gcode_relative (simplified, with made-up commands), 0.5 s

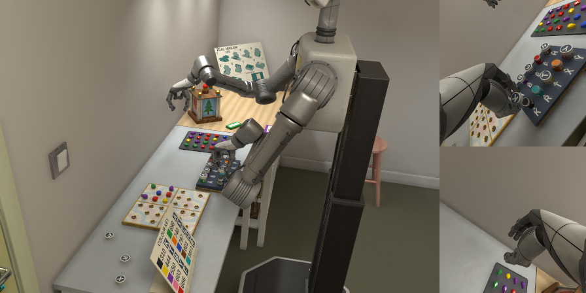R 639 -281 252, 0 0 -100, 100 0 0, 39, tips 14 23 134, 25 78 135, 7 78 136, -11 44 71. L 385 -39 111, 7 10 -99, -94 34 -3, 23, tips 15 -29 134, 26 -69 136, 8 -67 136, -11 -47 60. Base. Camera 159 1407 990, 14 -87 -47, -98 -19 4

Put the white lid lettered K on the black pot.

T1 G91 G1 X0.0 Y0.0 Z0.0 A0.0 B0.0 C0.0 S39.4
T2 G91 G1 X4.2 Y-0.6 Z-36.9 A0.0 B0.0 C0.0 S7.5
